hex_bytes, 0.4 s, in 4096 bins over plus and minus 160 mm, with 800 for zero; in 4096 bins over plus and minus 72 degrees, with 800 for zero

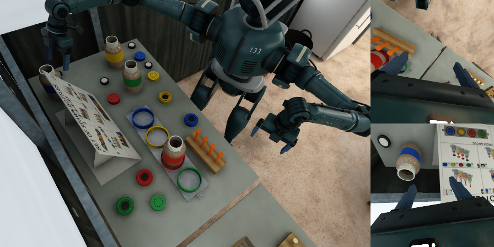R -421 751 707, -21 93 -31, 83 0 -55, 80. L 396 753 404, 0 100 0, 84 0 -54, 110. Base. Camera 996, 10 85 52, 99 -12 0

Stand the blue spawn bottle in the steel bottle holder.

7C44789D889B7B996A46E800800800800800800000800800800
